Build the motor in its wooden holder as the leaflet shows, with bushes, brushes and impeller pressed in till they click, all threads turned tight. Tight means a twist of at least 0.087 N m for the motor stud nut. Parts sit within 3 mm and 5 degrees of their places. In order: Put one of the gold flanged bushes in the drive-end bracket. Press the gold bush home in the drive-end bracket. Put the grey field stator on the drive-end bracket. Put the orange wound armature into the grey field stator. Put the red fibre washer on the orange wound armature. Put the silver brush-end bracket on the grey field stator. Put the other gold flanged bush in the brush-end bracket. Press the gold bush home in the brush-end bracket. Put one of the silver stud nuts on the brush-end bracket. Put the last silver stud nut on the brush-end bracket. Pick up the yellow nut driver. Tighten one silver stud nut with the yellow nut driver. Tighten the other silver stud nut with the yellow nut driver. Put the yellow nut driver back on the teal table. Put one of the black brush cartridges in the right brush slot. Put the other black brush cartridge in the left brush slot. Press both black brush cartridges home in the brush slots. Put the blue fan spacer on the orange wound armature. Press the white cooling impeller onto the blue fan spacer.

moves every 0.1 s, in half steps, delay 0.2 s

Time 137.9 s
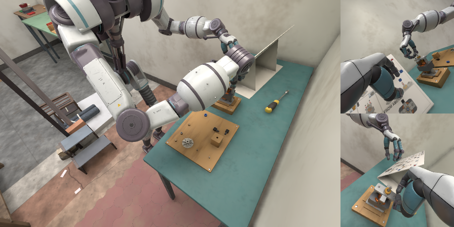C549 R565640409503600504559495580000t524545634i528569636m509555581e452613335 L573642466521579442472562574040t521472653i530411655m506411654e474630590

R500508500
R500504500
hold
hold
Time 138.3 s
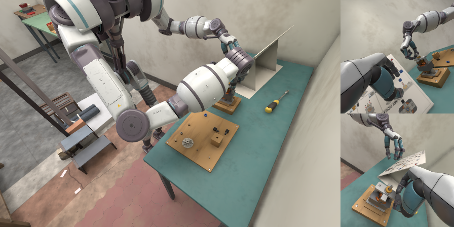C549 R565641409503600504559495580000t524545634i528569636m509555581e452614335 L573642466521579442472562574040t521472653i530411655m506411654e474630590

R500502500500510500500
R499502498500524500500
R499502498500542500500
R499502498500556500500
R497502499500562500500
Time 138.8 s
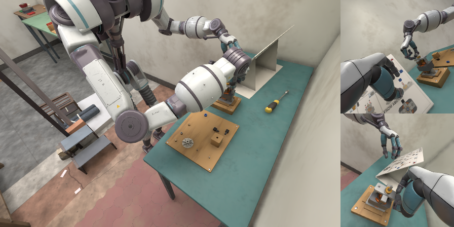C549 R565641409504600503571495571000t525545634i528569636m509555581e449615334 L573642466521579442472562574040t521472653i530411655m506411654e474630590

R497502499500562500500
R498502501499552498500
R498500501499536498500
R498500501499518498500
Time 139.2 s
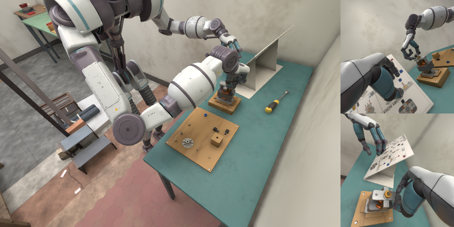C549 R564641409505600502593495537000t524545634i528569636m509555581e446621336 L573642466521579442472562574040t521472653i530411655m506411654e474630590

hold
R500502500500502500500
hold
hold
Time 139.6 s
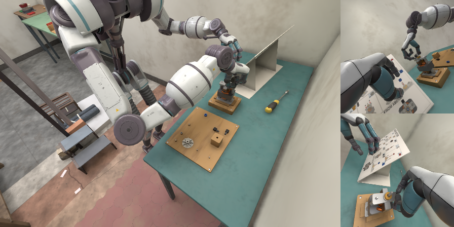C549 R564641409505600502596494529000t524545634i528569636m509555581e445622337 L573642466521579442472562574040t521472653i530411655m506411654e474630590

Rt500502499i500497499
Rt499500500i500499500
Rt500499500i500501500
hold
R500500500t500498500i500502500
Rt500498500i500502500
Rt500495500i499506500m500500501
Rt500493500i499508500m500499506
Rt500495500m500500507
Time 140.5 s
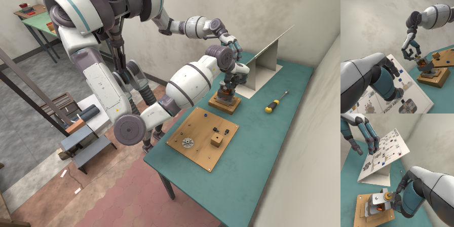C549 R564641409505600502596495528000t524543634i527572636m509555581e445622337 L573642466521579442472562574040t521472653i530411655m506411654e474630590

Ri499503499m500500508
Rm500500506
Rm500500505
R500496500
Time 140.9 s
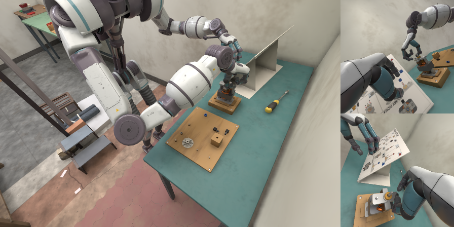C549 R564641409505600502596495529009t524538634i526579636m509555589e445622337 L573642466521579442472562574040t521472653i530411655m506411654e474630590

R500488500
R497474499
R493460497e506478487
R478454488498502497500
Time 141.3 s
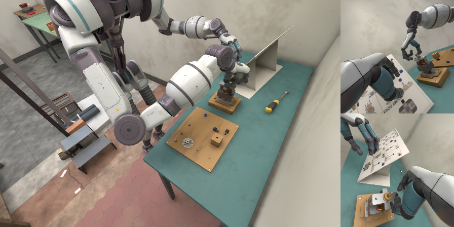C549 R564640409505600502596494529009t524537634i526579635m509555593e446621337 L573642466521579442472562574040t521472653i530411655m506411654e474630590

R458458474498506489500
R434478461498510485500
R416496451498514478500
R408510446497516472500
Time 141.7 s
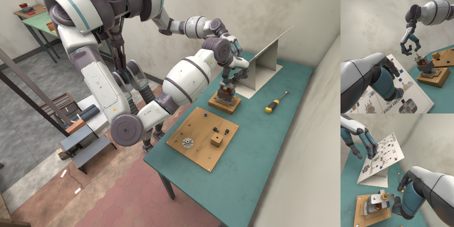C549 R559631405510599501596490526009t524537634i526579635m509555593e439620331 L574642466521579442472562574040t521472653i530411655m506411654e474630590

R405520445495518473500
R405524445495518477500
R407528447497520483500e356518487
R408530446498522489500e367508490
